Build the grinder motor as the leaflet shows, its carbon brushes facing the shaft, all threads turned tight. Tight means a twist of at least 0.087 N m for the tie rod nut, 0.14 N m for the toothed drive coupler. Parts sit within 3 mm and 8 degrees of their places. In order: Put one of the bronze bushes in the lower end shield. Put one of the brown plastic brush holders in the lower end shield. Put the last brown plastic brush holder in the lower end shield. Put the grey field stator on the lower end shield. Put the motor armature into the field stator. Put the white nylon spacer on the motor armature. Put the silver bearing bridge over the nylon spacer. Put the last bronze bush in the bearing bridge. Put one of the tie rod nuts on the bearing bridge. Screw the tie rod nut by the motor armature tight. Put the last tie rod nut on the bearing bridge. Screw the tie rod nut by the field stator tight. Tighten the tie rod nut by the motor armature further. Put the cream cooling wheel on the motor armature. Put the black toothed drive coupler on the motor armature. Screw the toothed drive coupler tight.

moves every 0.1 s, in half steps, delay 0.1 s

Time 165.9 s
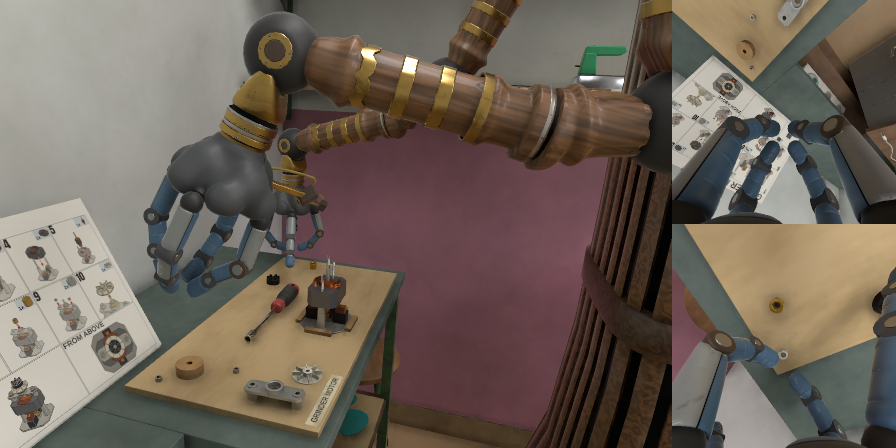C516 R475603556500600500400500495025t500478663i645500659m500522663r354500657e559493507 L457552385458591502587541474022t500521679i521500679m500479678r479500679e590501374

L502500500
R502500500 L502500502
hold
R502498500
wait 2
R502512500
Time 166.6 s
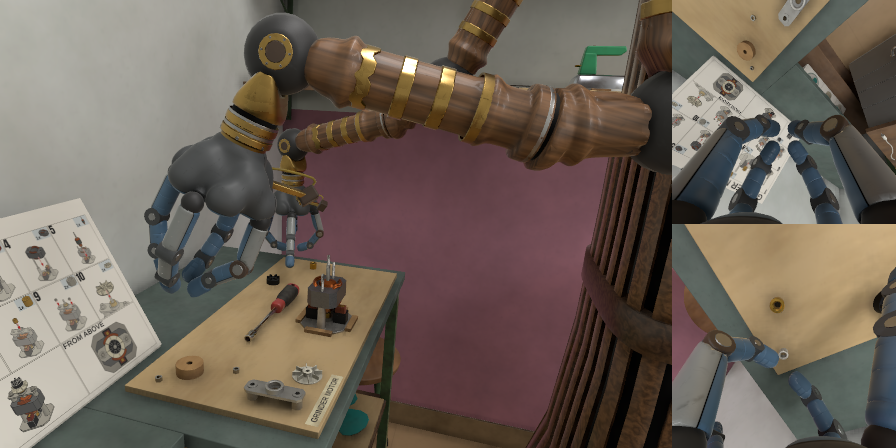C516 R475603556500600500400500495025t500478663i645500659m500522663r354500657e559492507 L457553385458591502587541474022t500521679i521500679m500479678r479500679e590501374

R502524500
R502530498
R502528498
R504522498
R502512500
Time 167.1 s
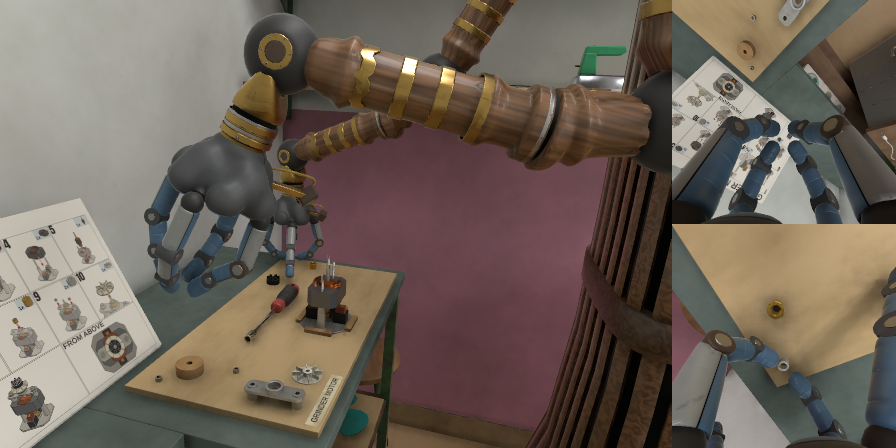C516 R475610556500600500400500495025t500478663i645500659m500522663r354500657e555490510 L456553385458591502587541474022t500521679i521500679m500479678r479500679e590501374

R502508500
R502504500
hold
hold
R504498498t500505500m500495500
R504496498
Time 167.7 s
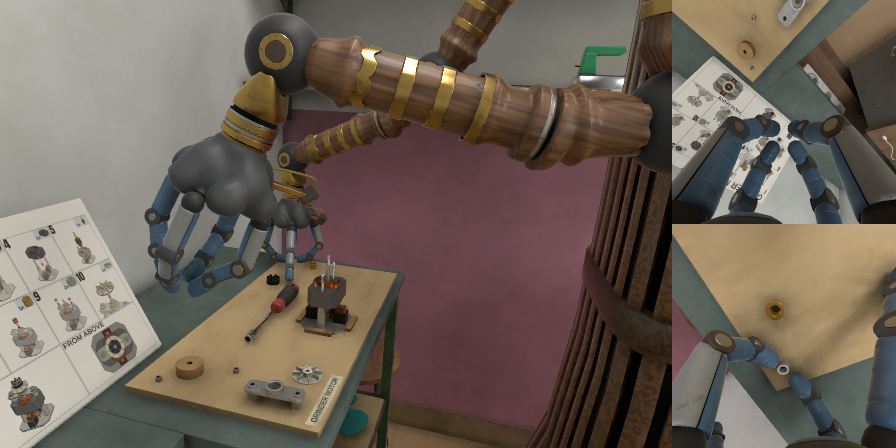C516 R475611556500600500400500495025t500478663i645500659m500522663r354500657e554490510 L457553385458591502587542474022t500521679i521500679m500479678r479500679e590501374

Rt500505500m500495500
Rt500505500m500495500
Rt500505500m500495500
Rt500501500m500499500
Rt500501498i499500500m500497497r502500502
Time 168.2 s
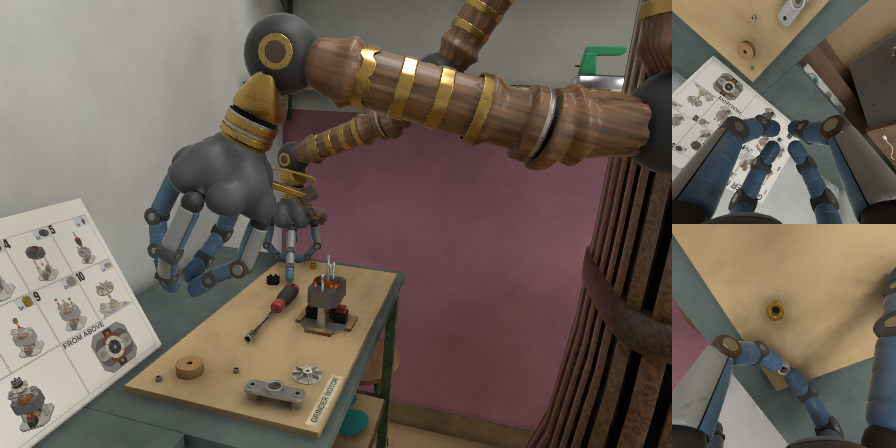C516 R475611556500600500400500495011t500485664i645500659m500516664r354500657e554490510 L457553385458591502587542474022t500521679i521500679m500479678r479500679e590501374

Rt500503497i496500504m500495495r507500506
Rt500503497i493500506r507500506 Lt500501500i501500500r499500501
Rt500504498i494500505r508500506 Lt500513505i517500506m500487505r483500506
Ri494500505m500496498r508500506 Lt500538509i557500509m500458509r440500509
Ri495500504r508500506 Lt500563505i596500495m500436506r410500497
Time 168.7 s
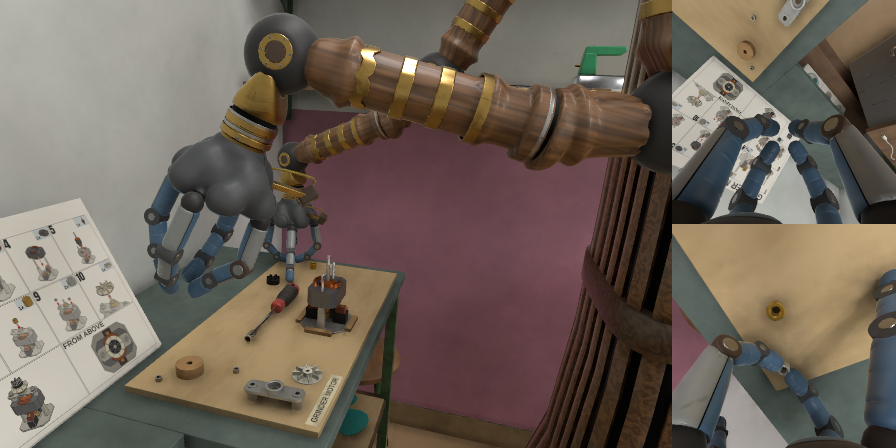C516 R475611556500600500400500495010t500485663i638500665m500515662r362500664e554490510 L457553385458591502587541474038t500530682i531500683m500472682r469500683e590501374

Ri495500504r508500505 Lt500570495i600500475m500435498r406500479
Rr508500505 Lt500544493i567500472m500449491
Rr508500505 Lt500523493
Rr508500504 Lt500509497i513500490r484500489
Lr488500490
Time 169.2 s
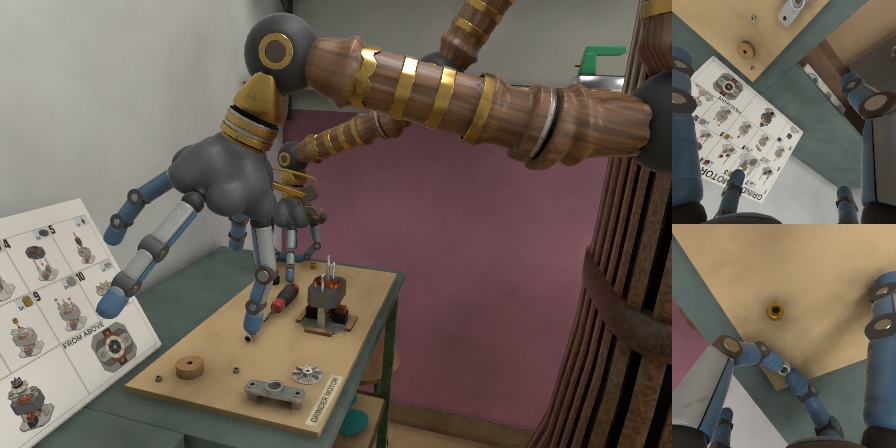C516 R475611556500600499400500495010t500486663i636500666m500515662r375500672e554490510 L457553385458591502587541474194t500607680i641500662m500393680r365500666e590501374

hold
R502496500 Lt500492500m500503500
R502488500 Lt500485500i501500499m500509500
R502480498 Lt500488500m500512500
R502472498 Lt500493500m500511500
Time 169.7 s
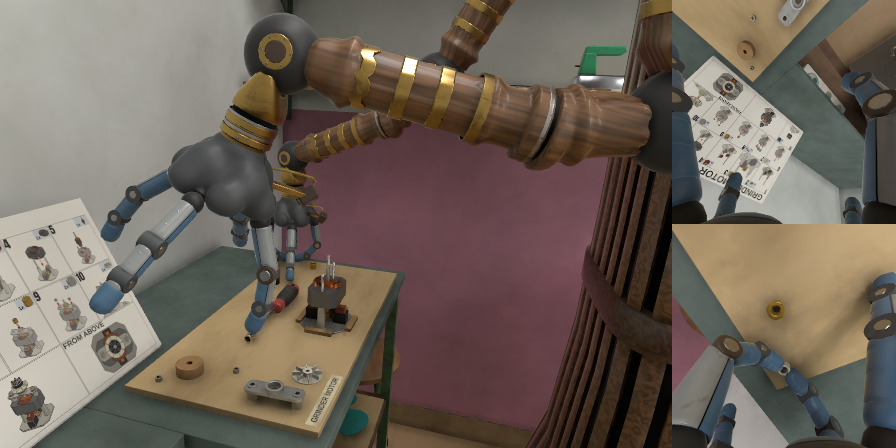C516 R475610556500600500400500495010t500486663i633500668m500515662r379500674e556491509 L456553385458591502587541474181t500598679i646500658m500397679r354500657e590501374

R502462498 Lt500496500m500511500
R505450492500502500500 Lt500496500m500511500
R507442482500504500500e524514473 Lt500495500m500511500
R512434463500506500500 Lt500493500m500511500
R518428443500508500500 Lt500493500m500511500
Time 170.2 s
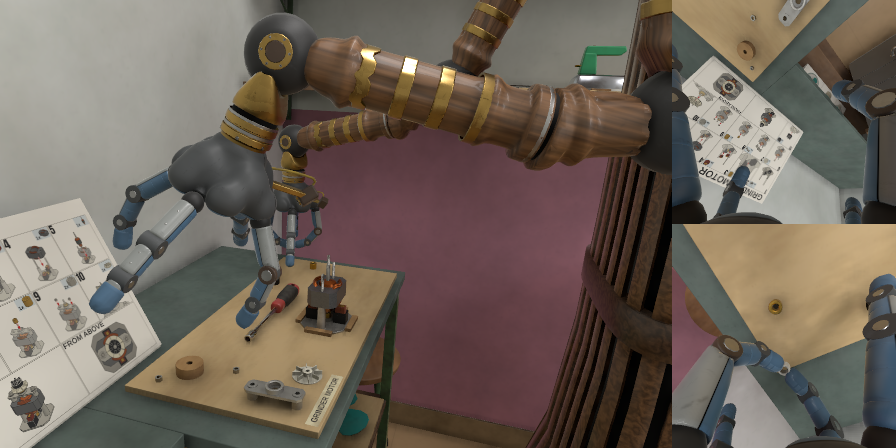C516 R476597553500600500400500497010t500486663i633500669m500515662r379500674e565495503 L457553385458591502587541474155t500590679i646500658m500415679r354500657e590501374

R525434425498510498500 Lt500493500m500511500
R530444416498510498500 Lt500493500m500511500
R530454410498510500500 Lt500492500m500512500
R530462406498510500500 Lt500492500m500510500
R530468404498510498500 Lt500492500m500505500
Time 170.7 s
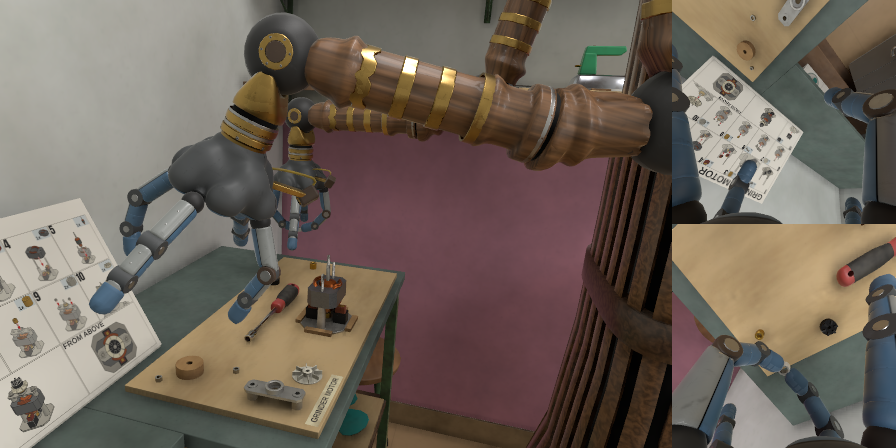C516 R482581532499600501400499506010t500486663i633500669m500515662r379500674e583501496 L457553385458591502587541474125t500577679i646500658m500432679r354500657e590501374

R532472402498508498500 Lt500492500m500503500
R533476400498508498500 Lt500490500
R533480400498510498500t500503497m499496498 Lt500499499i499500501m500506499r501500501
R533484400498510500500 Lt500496499i496500503m500510498r503500503
R533486400498510500500 Lt500499500i500500499m500501500r499500500
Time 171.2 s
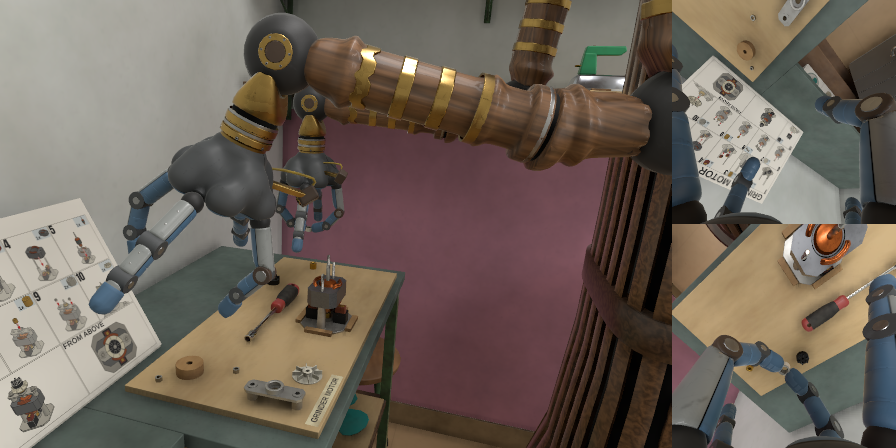C516 R490574505500600501401500515010t500486662i633500669m500515663r379500674e595503495 L457553385458591502587541474108t500567679i646500658m500439679r355500658e590501374

R535490400498510498500 Lt500494500i499500500m500502500r501500501
R532492402498510500500 Lt500497500i503500498m500495501r499500499
R530496412498510500500
R523498425498510500500
R520504443498508498500 Lm500498500
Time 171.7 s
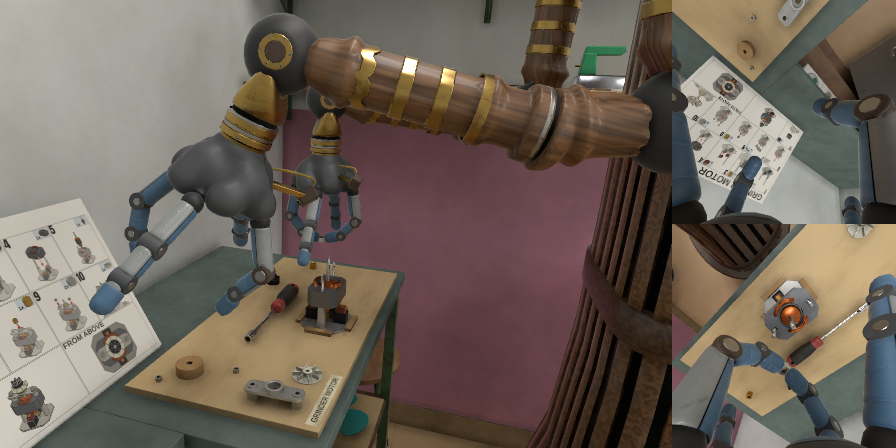C516 R498572479500600501403499525010t500486662i633500669m500516663r379500674e601503494 L457553385458591502587541474104t500562679i647500657m500439679r355500658e590501374

R517506459498506498500
R509504479498504500500
R504500494
hold
R502498502498500500500
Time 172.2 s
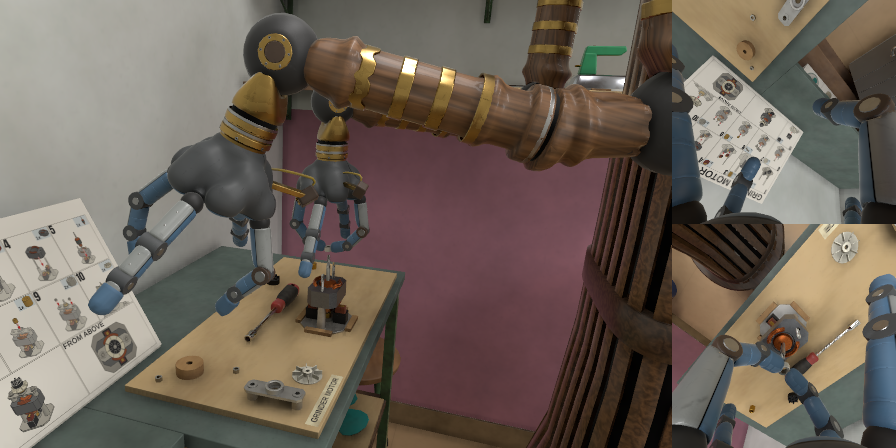C516 R500573471500600500404500529010t500486662i633500669m500516663r379500674e602503494 L456553385458591502587541474105t500562679i646500658m500437679r354500658e590501374

hold
Rt500502499m499494497
R504504502
R504508502
R504508502
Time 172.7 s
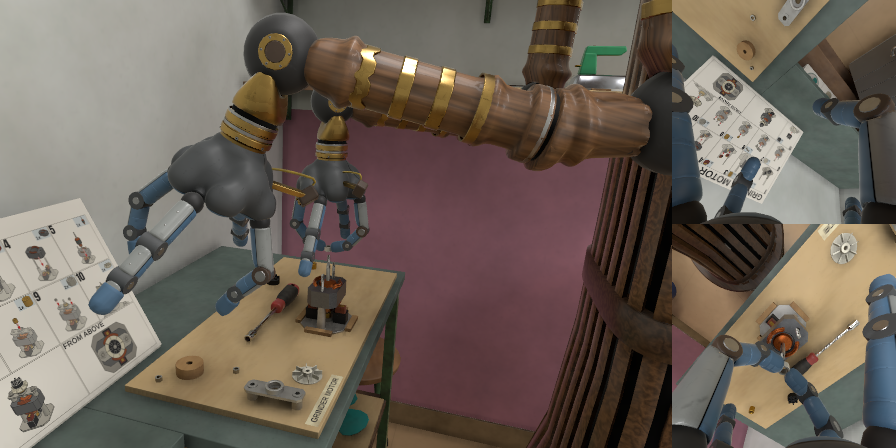C516 R500574472500600500404501529010t500486662i633500669m499515663r379500674e602503494 L456553385458591502587541474105t500562679i646500658m500437679r354500658e590501374

R502506500
R502506500
R502506500
R502506500
R502506500
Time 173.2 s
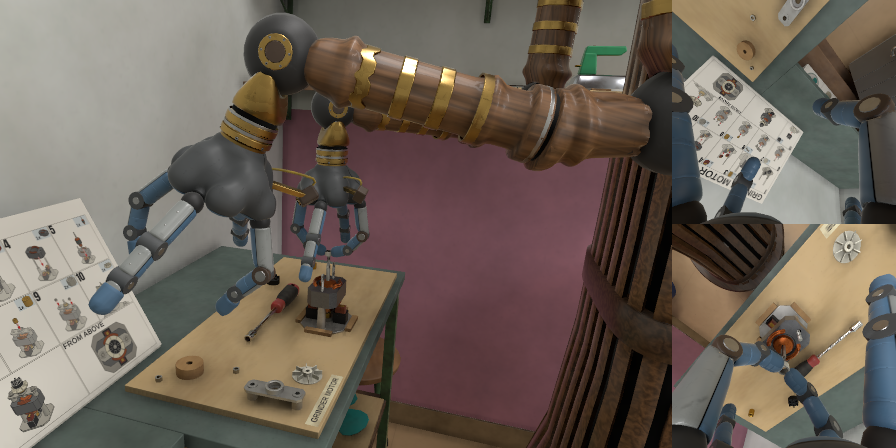C516 R500576472500600500404500529010t500486662i633500669m499515663r379500674e602503494 L457553385458591502587541474105t500562679i646500658m500437679r354500658e590501374

Rm500495496
hold
hold
R504508502
R502516502
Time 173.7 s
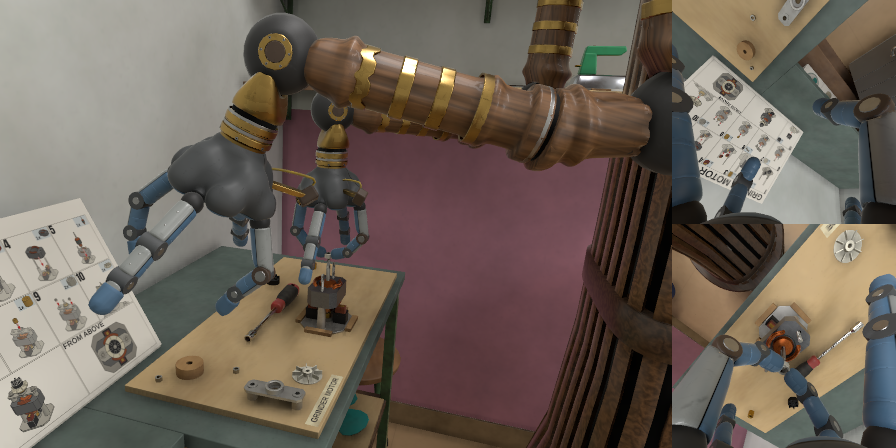C516 R500577471500600500404500529010t500486663i633500669m500515663r379500674e602503494 L456553385458591502587541474105t500562679i646500658m500437679r354500658e590501374

R502516500
R502510500
R504508500
R502508500
R502516500
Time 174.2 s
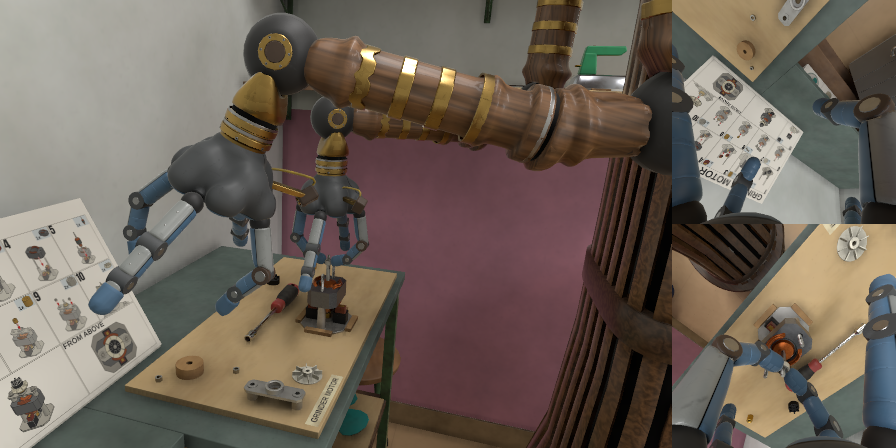C516 R500581471500600500404501529010t500485663i633500669m500515662r379500674e602503494 L456553385458591502587541474105t500562679i646500658m500437679r354500658e590501374

R502524502
R504526502
R502524500
R502518500
R502510500
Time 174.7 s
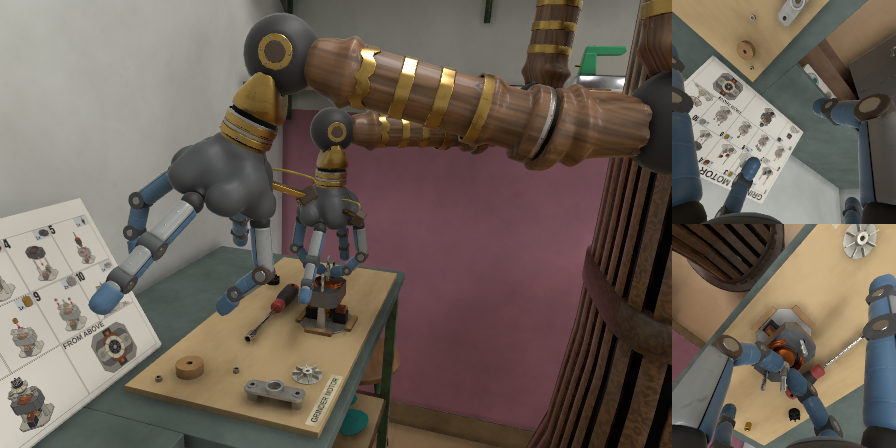C516 R500587472501600500404501529010t500485663i633500669m500515662r379500674e601503494 L456553385458591502587541474105t500562679i646500658m500437679r354500658e590501374

R502504500
hold
hold
hold
Rt500502499m501498499
Rt500500499m500499500
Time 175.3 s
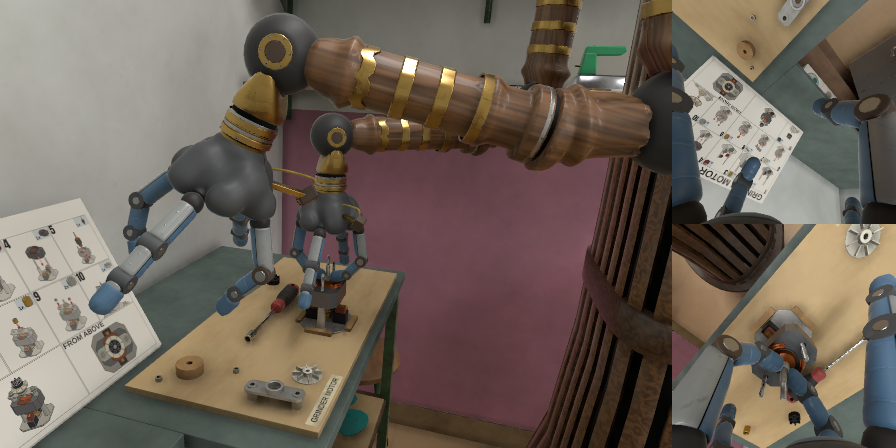C516 R500588472500600500404500529010t500485663i633500669m500515662r379500674e601503494 L457553385458591502587541474105t500562679i646500658m500437679r354500658e590501374

Rt500499500m500501500
Rt500498500m499502500
Rt500498499m500502499
Rt500497499m500503499
Rt500495500i505500496m500505500r490500494
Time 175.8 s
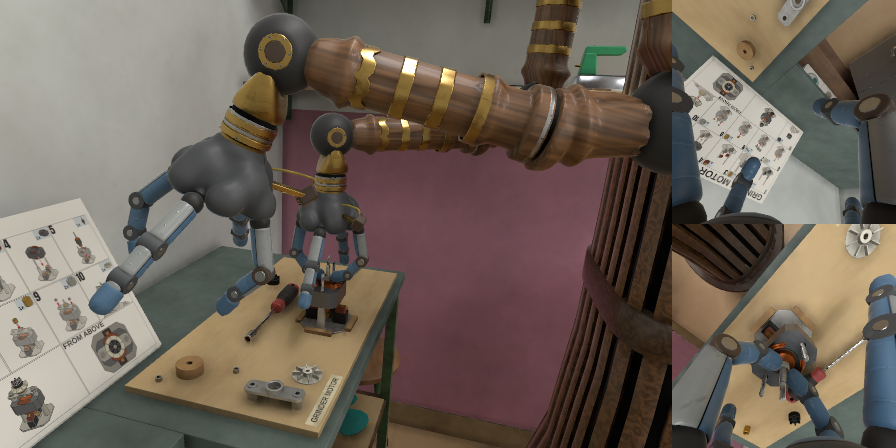C516 R500588472500600500404500529015t500483663i633500669m500517662r379500674e601503494 L456553385458591502587541474105t500562679i646500658m500437679r354500658e590501374

Ri508500494r485500491
Ri509500493r485500491
Ri508500493r489500492
Ri506500495r491500493
Ri504500496r492500494
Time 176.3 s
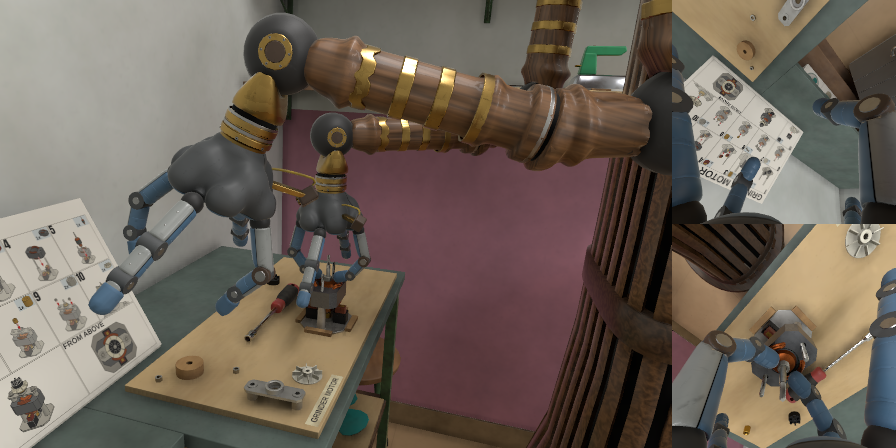C516 R500588472500600500404500529024t500478663i642500661m500521663r360500662e601503494 L456553385458591502587541474105t500562679i646500658m500437679r354500658e590501374

R502494500i505500496r495500497
R502484500r497500498
R504474502i503500497r499500499 L513504509500500494500
R504468504502504502500i501500499 L534516526499500480500
R505462514504508504500 L549532541498500474500
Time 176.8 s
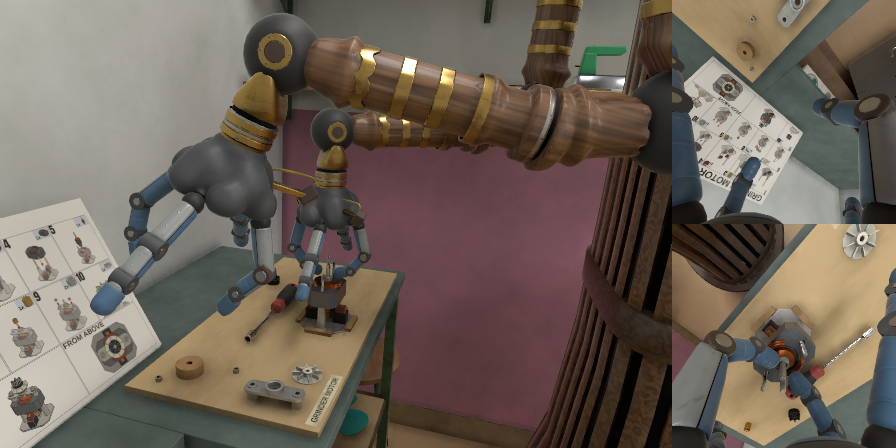C516 R500583472500600500405500530024t500478663i646500658m500522663r356500659e602503494 L460555387464593502590536474105t500562679i646500658m500437679r354500658e589502374

R504456530504512504500r497500497 L555548546498500474500
R507454551504514506500 L555560546500500476500
R510454569505516508500 L551564541500500476500
R513454583507520509500 L550570539499500478500
R512458589505520508500 L544574535499500480500
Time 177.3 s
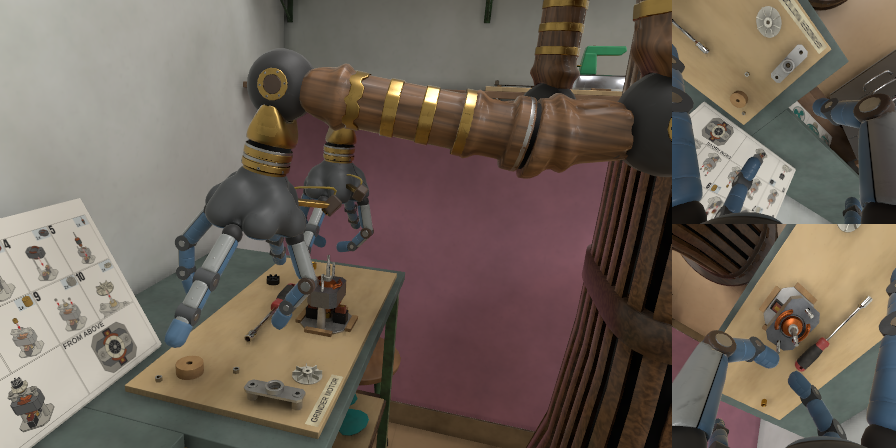C516 R502572485494600504409493541024t500478663i646500657m500522663r357500660e610503497 L473569398483599501595516474105t500562679i646500658m500437679r354500658e587502375

R512464593505518510500 L536578530499500482500
R512468595505518510500e531498516 L529582524499500486500
R512470595505520510500 L521578517501500488500
R514472595505518510500 L513568509501500490500
R514474597505518510500 L506548502
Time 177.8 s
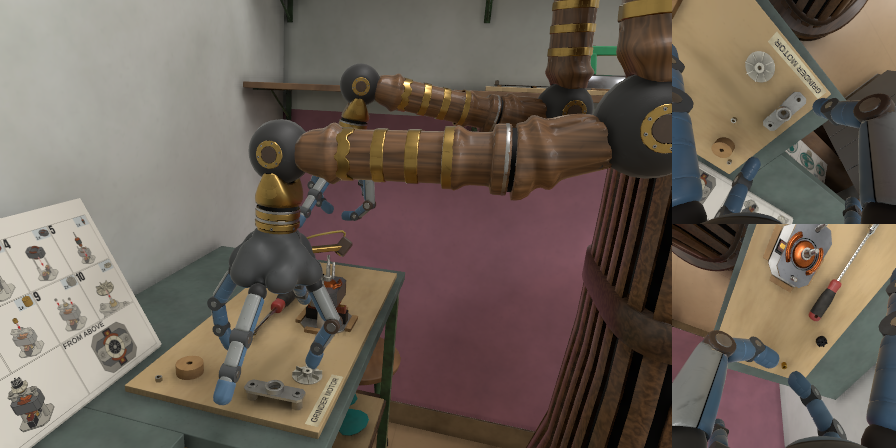C516 R505562513485598511420482558024t500478663i646500657m500522663r357500660e619502500 L482593405499600499597501474105t500562679i646500658m500437679r354500658e581503376

R514476595505518510500 L504520500
R512476595505518510500
R514478595505518510500
R514480597505518512500 L502500498
R514482597505520512500
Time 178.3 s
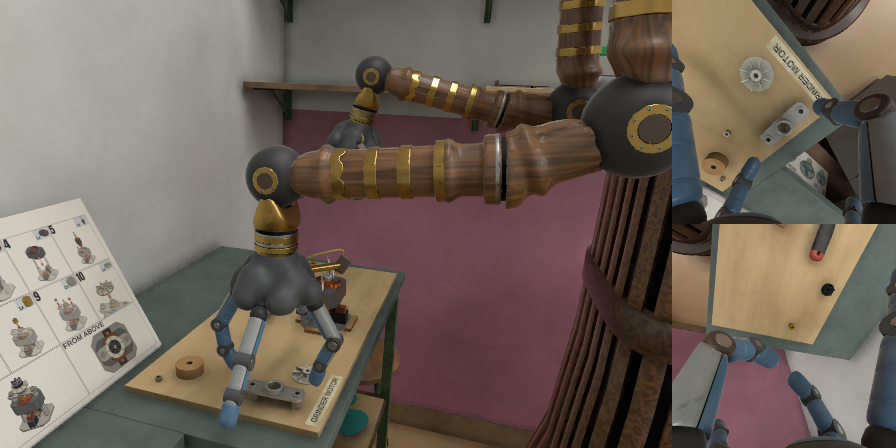C516 R508556540478596517433472569024t500478663i646500657m500522663r357500660e623502500 L482596405499600500597501474105t500562679i646500658m500437679r354500658e580503376

R512482597503520512500
R512484597503520514500
R512488593503522516500e502498502
R513494585503524518500
R510496561503518514500
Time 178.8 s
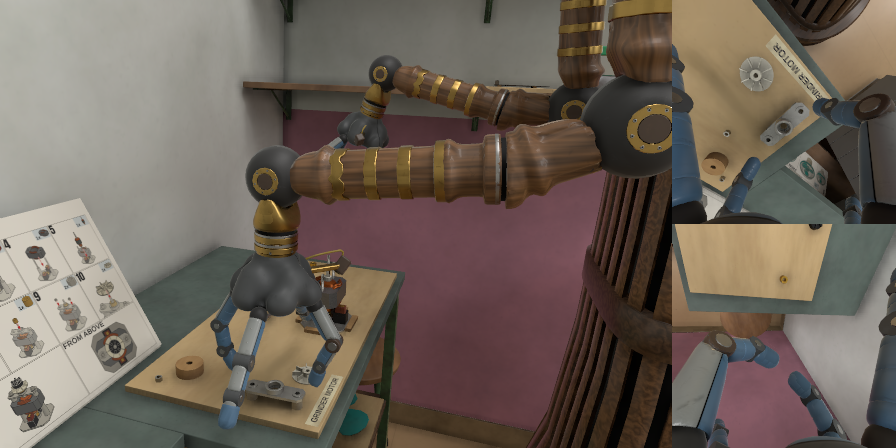C516 R510553564470593523451464579024t500478663i646500657m500522663r357500660e623501499 L482596405499600500597501474105t500562679i646500658m500437679r354500658e580503376

R506498526503510508500
R502498504
hold
hold
hold
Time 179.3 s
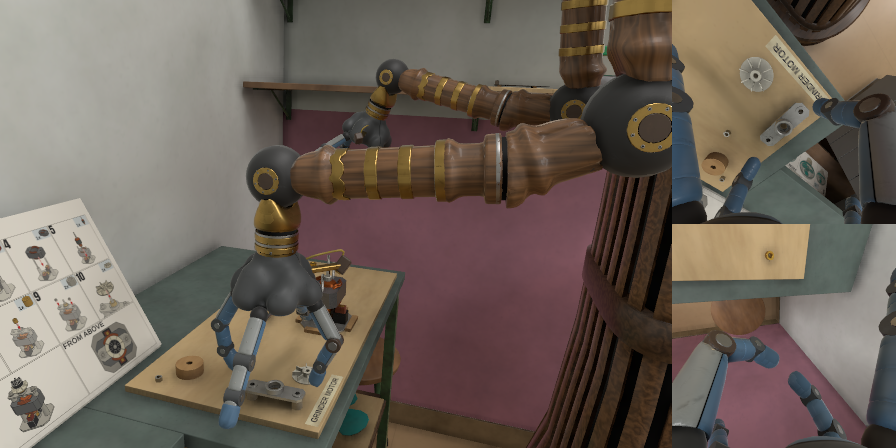C516 R511553570467591527458461582024t500478663i646500657m500522663r357500660e624501499 L482596405499600500597501474105t500562679i646500658m500437679r354500658e580503376

hold
R502498496
hold
hold
R500498498
hold
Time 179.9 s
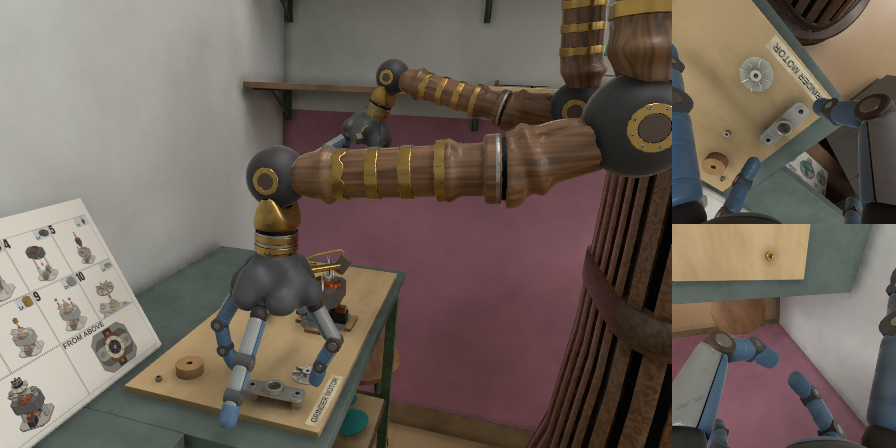C516 R511553570467591527458461582024t500478663i646500657m500522663r357500660e624501499 L482596405499600500597501474105t500562679i646500658m500437679r354500658e580503376

L502500500
L502512500
L502526500
L504532498
L502532498
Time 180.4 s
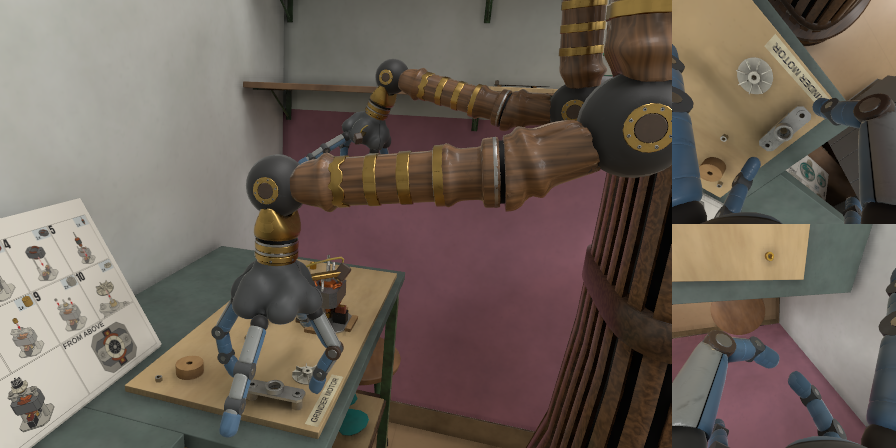C516 R511553570467591527458461582024t500478663i646500657m500522663r357500660e624501499 L482601405499600500597501474105t500562679i646500658m500437679r354500658e579503377

L500524498
L500516498
hold
hold
hold
